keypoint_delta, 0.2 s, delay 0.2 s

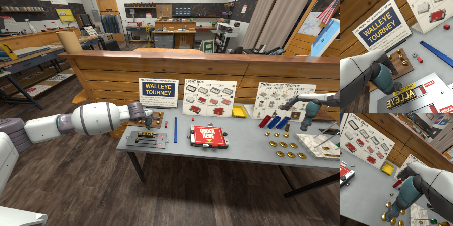R 625 395 412, 0 100 0, 12 0 99, 119, tips 21 -14 152, 30 130 154, 6 130 155. L -148 614 554, 0 100 -1, -7 -1 -100, 15, tips 21 -33 153, 23 -83 155, 9 -54 93. Base. Head 7 42. Camera 688, 0 67 74, 100 0 0

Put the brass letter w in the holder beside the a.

R500500500t500500500i500500500m500500500 L478509566498500507500500497t500500500i500500500m500500499 B500500500
